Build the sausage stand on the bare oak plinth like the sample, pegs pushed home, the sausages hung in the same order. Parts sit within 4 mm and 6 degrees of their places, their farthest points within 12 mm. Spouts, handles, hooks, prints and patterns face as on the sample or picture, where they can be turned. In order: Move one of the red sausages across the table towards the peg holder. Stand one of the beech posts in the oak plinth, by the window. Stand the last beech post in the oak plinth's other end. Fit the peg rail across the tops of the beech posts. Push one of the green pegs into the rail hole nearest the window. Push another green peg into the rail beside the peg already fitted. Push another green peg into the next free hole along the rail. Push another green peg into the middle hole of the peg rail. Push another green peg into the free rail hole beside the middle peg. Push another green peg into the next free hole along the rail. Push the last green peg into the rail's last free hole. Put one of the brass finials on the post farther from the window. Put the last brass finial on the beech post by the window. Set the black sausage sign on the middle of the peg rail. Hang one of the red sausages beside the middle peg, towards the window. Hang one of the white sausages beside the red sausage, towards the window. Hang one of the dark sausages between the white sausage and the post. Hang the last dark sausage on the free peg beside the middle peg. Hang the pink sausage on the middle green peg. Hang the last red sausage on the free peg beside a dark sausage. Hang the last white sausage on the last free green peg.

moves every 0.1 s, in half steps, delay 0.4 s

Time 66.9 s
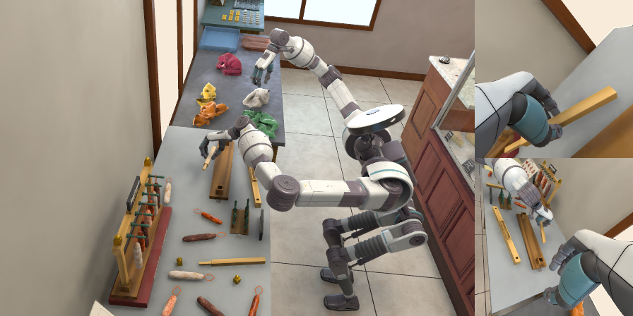C539 R553748726501600500426500433037t522529653i530587655m506586654e660756772 L490804632472594479595523480015t521460653i530425654m506424654e566763528

L524470544480522519500e504462524
L522468543480522519500
L522472543477524520500
L521472541479524521500
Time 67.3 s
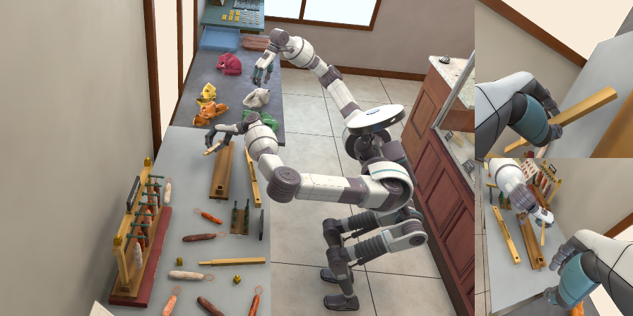C539 R553748727501600500426500433037t522529653i530587655m506586654e660756772 L493798640456585472587532462015t521460653i530425654m506424654e566757533

L523474541479522521500
L523476541479522521500e506470520
L522476543479524521500e508466521
L523480541479524521500
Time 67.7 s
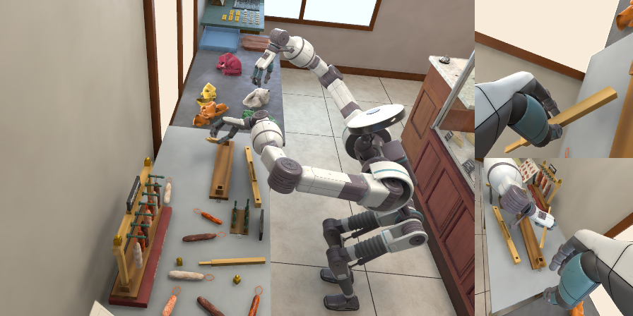C539 R554748727500600500426500433037t522529653i530587655m506586654e660756772 L498790651437571467572537441015t521460653i530425654m506424654e567750538

L521482541479522521500
L519484540479522521500
L519486540479522521500
L521488541478524518500e508474515
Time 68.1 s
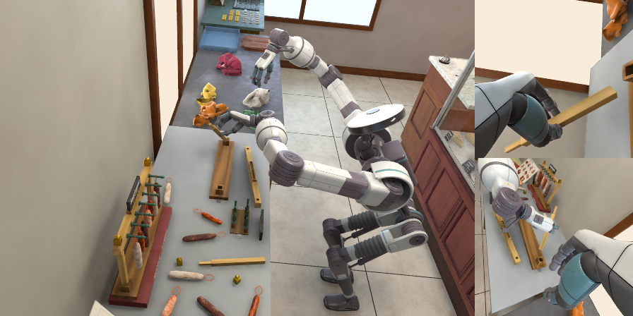C539 R553748727501600500426500433037t522529653i530587655m506586654e660756772 L502784660422554469555536424015t521460653i530425654m506424654e568744542

L521490541478524518500
L520490538479522521500e500498509
L518494537479522521500e492522503
L517498539479524521500
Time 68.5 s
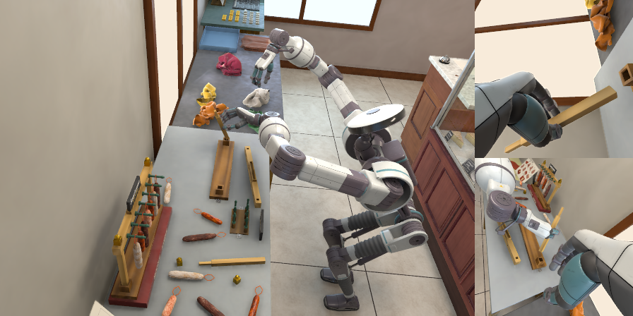C539 R553748726501600500426500433037t522529653i530587655m506586654e660756772 L505780668410537476536530412015t521460653i530425654m506424654e569740546

L517498539479524521500
L518498537480522519500
L517504534481520518500e497506505
L512514526486516516500e489532499
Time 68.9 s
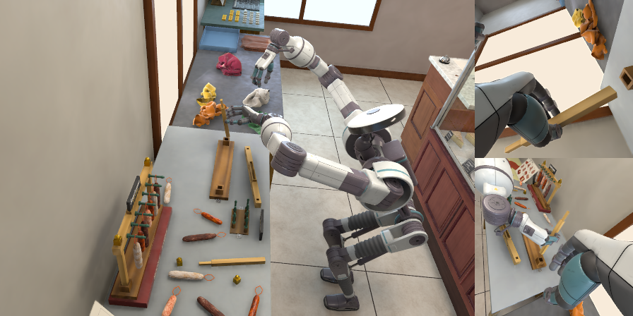C539 R554748727500600500426500433037t522529653i530587655m506586654e660756772 L509777676404522485519520404015t521460653i530425654m506424654e569739549

L506528516490512511500e488536497
L501530507e492526498
L501520503e496514500
Le496512503
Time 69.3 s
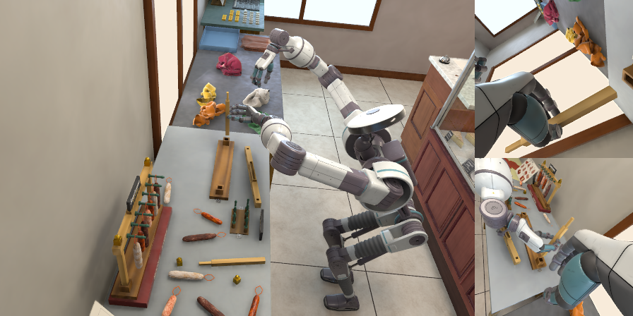C539 R553748726501600500426500433037t522529653i530587655m506586654e660756772 L513776685400506499501507400015t521460653i530425654m506424654e569739550

hold
hold
hold
L498502499
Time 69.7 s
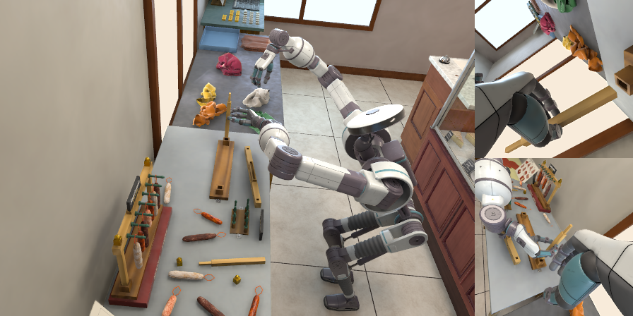C539 R553748726501600500426500433037t522529653i530587655m506586654e660756772 L514782689400500506494500400015t521460653i530425654m506424654e567745551

L500504500
L499508502
L497510501502500501500
L497516501
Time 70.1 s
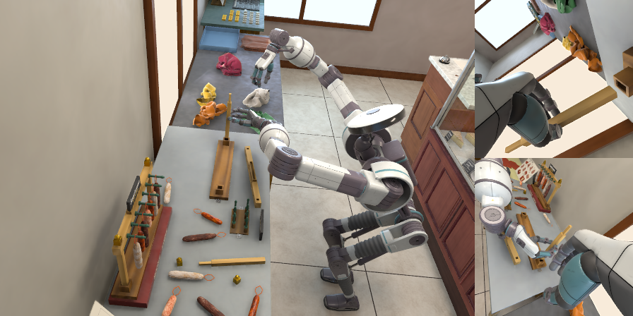C539 R553748726500600500426500433037t522529653i530587655m506586654e660756772 L514782689400500506494501400015t521460653i530425654m506424654e567746551

L498520499
L500520500
L500518500e498506504
L500514500
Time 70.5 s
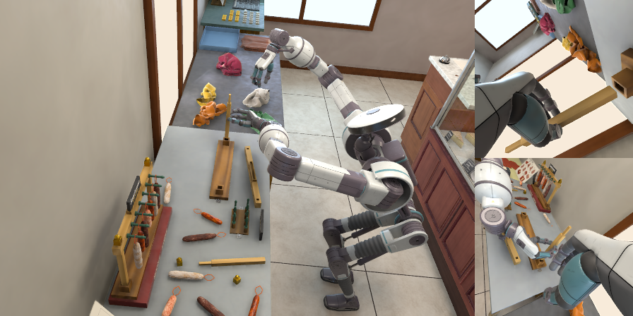C539 R554748726500600500426500433037t522529653i530587655m506586654e660756772 L514783689400500506494501400015t521460653i530425654m506424654e567747551

L500512500t504481494i499513496m501506498
hold
hold
L498508499499498497500t503485496i500510497m500505498
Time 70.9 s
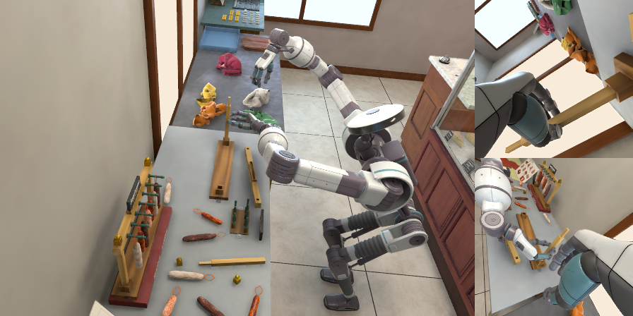C539 R553748726501600500426500433037t522529653i530587655m506586654e660756772 L513787689400499506494502400015t521460653i530425654m506424654e566750551

L498506499t501495499i500503499m500502499
L500502500t500501500i500499500m500499500
L500500500
Li500499500m500499500
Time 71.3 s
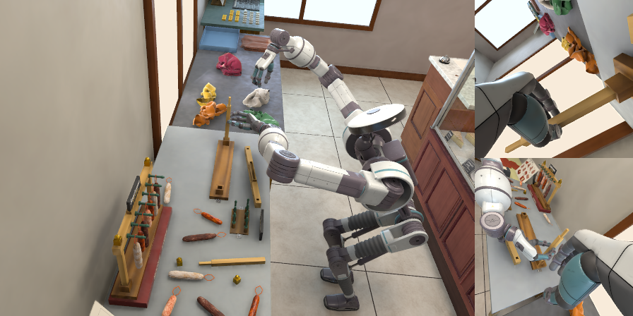C539 R554748726500600500426500433037t522529653i530587655m506586654e660756772 L514788689400499506494502400015t521460653i530425655m506424654e566750551

Lt500501500i500499500m500499500
L509500500t500503500i500497500m500497500
L518500500t501507500i500492500m500493500
L534500498501500498500t501510500i500490500m500490500
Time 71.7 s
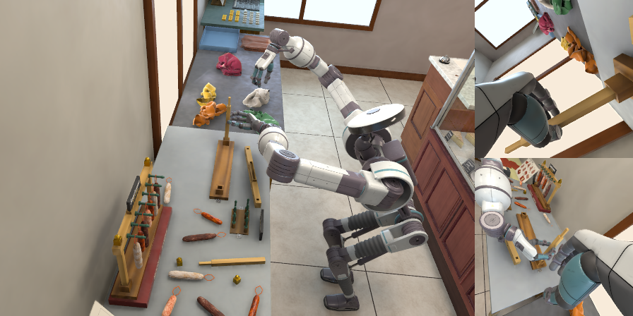C539 R554748726500600500426500433037t522529653i530587655m506586654e660756772 L514787689400500505495502400018t520462653i530424655m506423654e566750551

L541498497504500497500t501511500i500488500m500489500e502494501
L534494498509498491500t500511500i500489500m500488500
L517490497514494484500t500511500i500489500m500489500
L499490497519492478500t500512500i500489500m500489500
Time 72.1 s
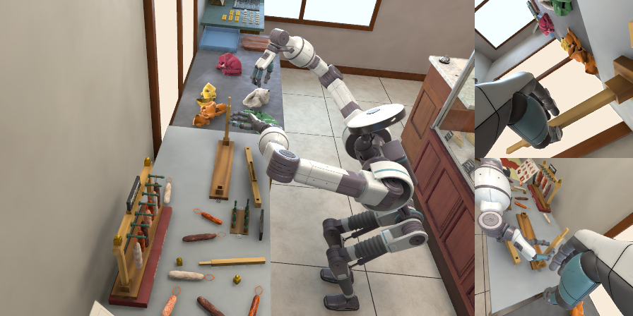C539 R553748726500600500426500433037t522529653i530587655m506586654e660756772 L515788689400500505495501400022t520464653i530422655m506421654e566750551

L490490498523492475500t500512500i500489500m500489500
L486488498523492473500t500512500i500489500m500489500
L487488499523492473500t500511500i500489500m500488500e497514496
L491488500523492473500t500511500i500489500m500489500
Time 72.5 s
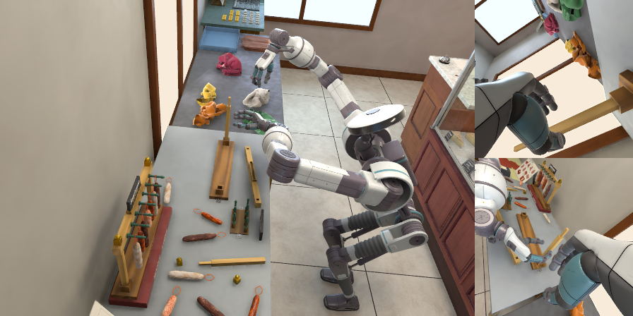C539 R554748727500600500426500433037t522529653i530587655m506586654e660756772 L522787688400506504497508400052t521478653i530406655m506405654e566750551

L495488502523492473500t500511500i500489500m500489500
L497490501522490473500t500512500i500489500m500489500
L499488502522490473500t501511500i500491500m500489500
L503490504522492473500t501510499i500490499m500489500
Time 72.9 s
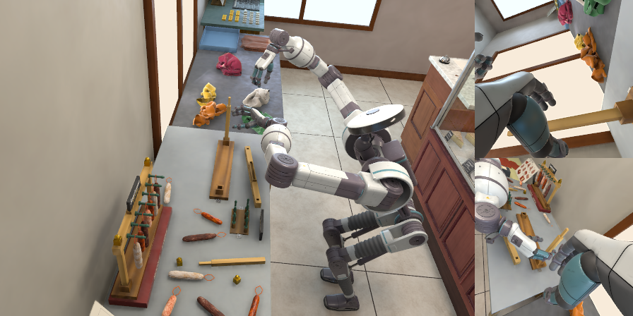C539 R553748726500600500426500433037t522529653i530587655m506586654e660756772 L520785687403523500505522403077t521491653i530394655m506393654e565754549

L507490503523492473500e497516501
L510490502523490473500t500503499i500496499
L512490503522490473500
L508486506522492473500
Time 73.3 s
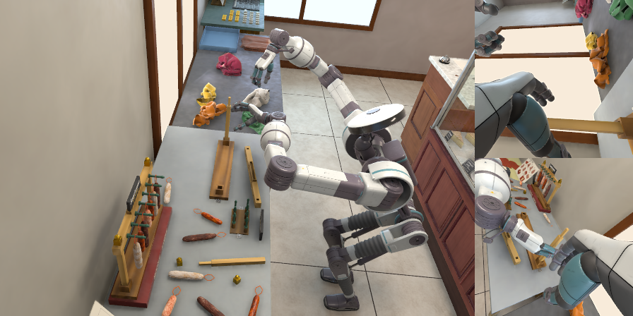C539 R553748726500600500426500433037t522529653i530587655m506586654e660756772 L520784688410544499519537409110t521508653i530377655m506377654e564758549

L504480506522492473500
L497474507522490473500e499504506
L488464507522490473500
L476454509522490473500
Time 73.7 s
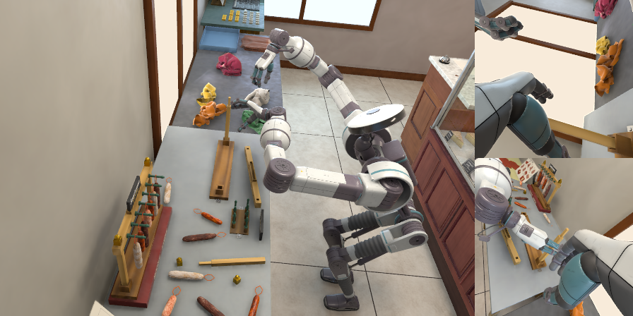C539 R554748726500600500426500433037t522529653i530587655m506586654e660756772 L522783688421561503533546418119t522513652i530370654m506370654e564762550

L465450508523490473500
L455442507523490473500
L447436509523488473500e501490521
L445434510523488475500e503482521
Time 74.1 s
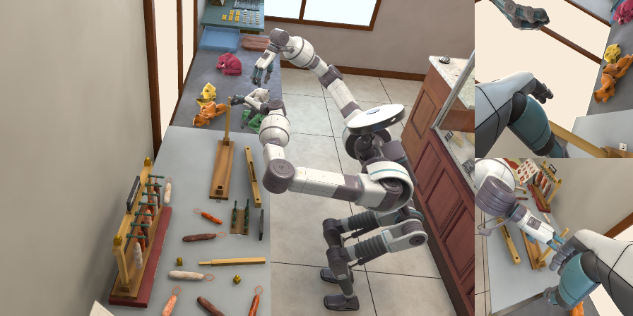C539 R553748726500600500426500433037t522529653i530587655m506586654e660756772 L522777690435575509548550428119t522514652i530370654m506370654e563764551

L446444508521490479500
L457474506516492485500
L472512503511494492500
L486542502
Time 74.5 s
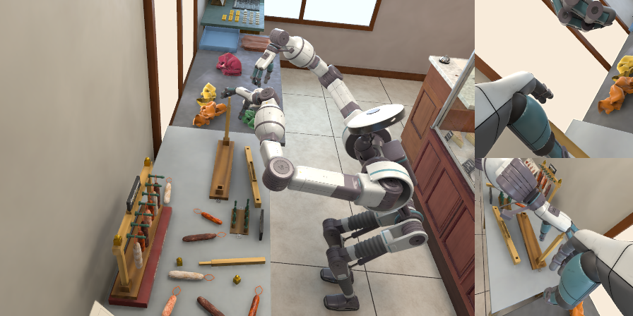C539 R553748726500600500426500433037t522529653i530587655m506586654e660756772 L514766693451585518564550441119t522514652i530370654m506370654e563764555

L494554499
L500548500e497522492
L503530499
hold
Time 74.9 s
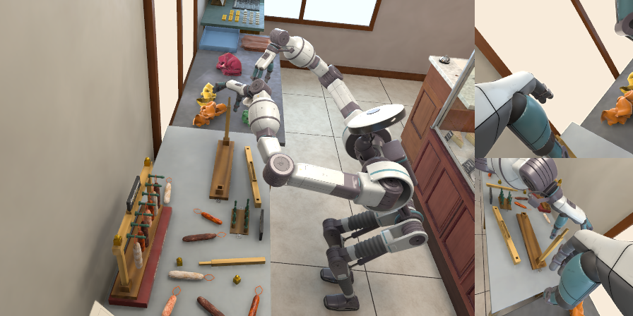C539 R554748726500600500426500433037t522529653i530587655m506586654e660756772 L506759694460588525573547450119t522514652i530370654m506370654e564764559

L500504500
hold
hold
L502504501
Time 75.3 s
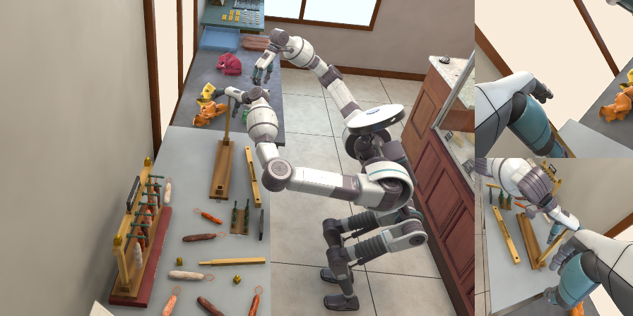C539 R553748726500600500426500433037t522529653i530587655m506586654e660756772 L505769694460588526573548452119t522514652i530370654m506370654e563769558

L503510499
L503518499501502498500
L501522498
L501524498
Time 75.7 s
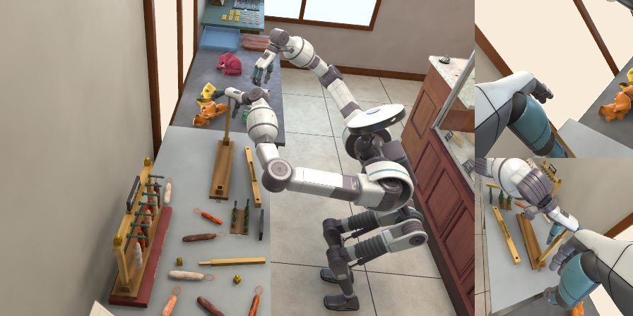C539 R553748727500600500426500433037t522529653i530587655m506586654e660756772 L505770694460588526573548452119t522514652i530370654m506370654e563769558

L500526500
L499530502
L496538503
L492544503
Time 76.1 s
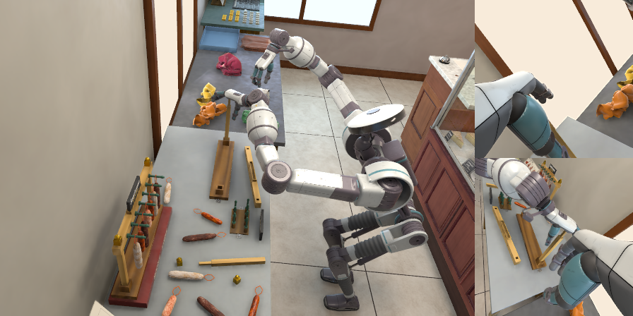C539 R554748727500600500426500433037t522529653i530587655m506586654e660756772 L505772694461588526573547451119t522514652i530370654m506370654e563772557

L490552502e498520495
L488558503
L485558504
L485558504
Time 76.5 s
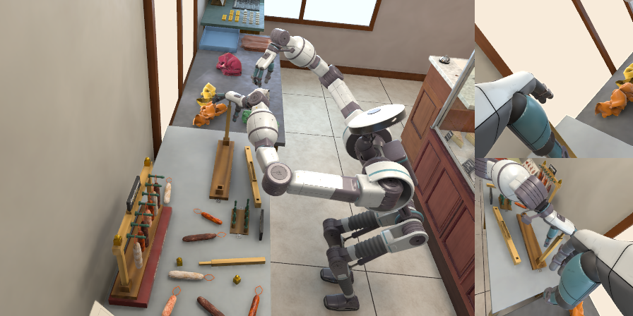C539 R554748726500600500426500433037t522529653i530587655m506586654e660756772 L506775694461588526573547451119t522514652i530370654m506370654e563773556

L485556504
L486550502
L488544503
hold
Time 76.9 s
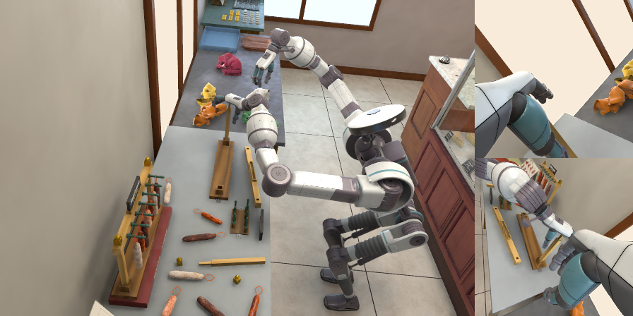C539 R554748726500600500426500433037t522529653i530587655m506586654e660756772 L506779694461589526574546451119t522514652i530370654m506370654e563775556

hold
hold
L490532502
L493518501
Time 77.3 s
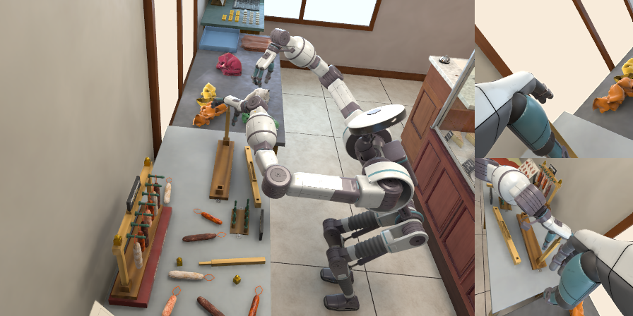C539 R554748726500600500426500433037t522529653i530587655m506586654e660756772 L505782694461589526574546451119t522514652i530370654m506370654e562777556

L496492500
L498460499e501476498
L502430496501500503500e503456499
L504418486t500494501i500502500m500502500e504450497
L505442465498504499500t500490501i500505501m500505500
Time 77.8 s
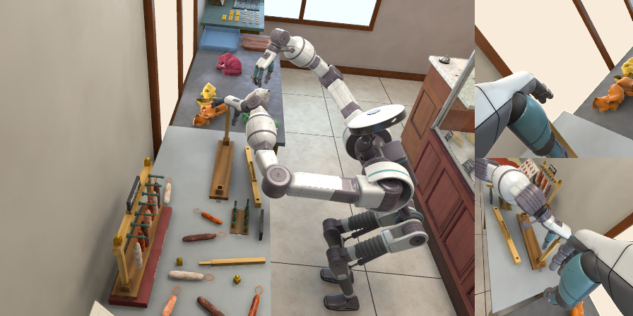C539 R554748726500600500426500433037t522529653i530587655m506586654e660756772 L505782694462589525574546451119t522514652i530370654m506370654e562776556

L502472439496508498500t500488501i500508501m500509500
L499504413495510497500t500489500i500509500m500510500
L499518398495512496500t500489500i500510500m500511500e505516399
L502522393495512496500t499489500i500510500m500511500e511516392
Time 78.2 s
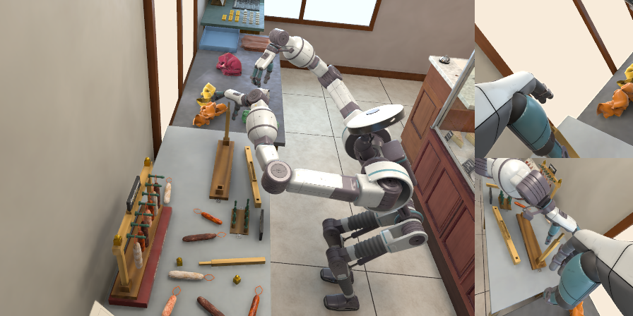C539 R553748726501600500426500433037t522529653i530587655m506586654e660756772 L505770693461589525574547451119t522512652i530371654m506370654e563769556

L506522392494512495500t499489500i500510500m500511500e515518397
L505522394494514495500t500489500i500511500m500511500e520516401
L503524393494514495500t500489500i500511500m500511500
L503524393494514495500t500489500i500511500m500511500
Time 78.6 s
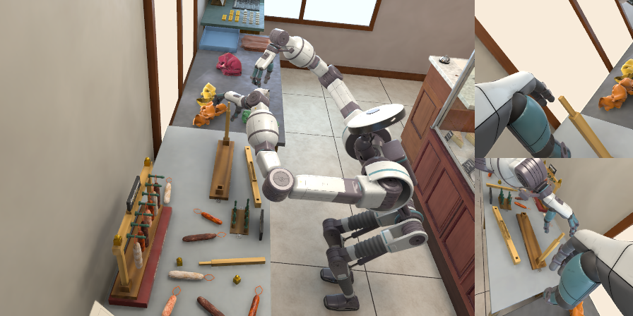C539 R553748727500600500426500433037t522529653i530587655m506586654e660756772 L506768677464590525571544444095t522497653i530383655m506381654e563770540

L503524393492512494500t500491500i500511500m500511500
L503524393492512494500t500493500i500511500m500511500e534512412
L503524393492512494500t501500500i500502500m500501500e539510412
L503522393494514495500t501490498i500508499m500503499e541514418
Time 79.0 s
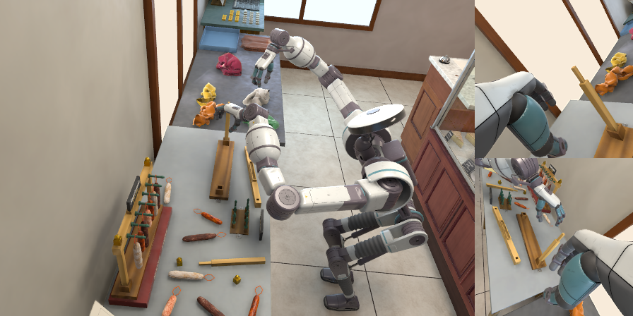C539 R554748727500600500426500433037t522529653i530587655m506586654e660756772 L507773654468592524566540436068t521484653i530396655m506395654e567774518

L503522395494514495500t500501500i500502500m500502500e543516423
L503524393494512495500i500501500m500501500e545514426
L503524393492512494500t500492499i500506499m500504500e546514431
L503524393492512494500t500500501i500501500m500501500e545514437
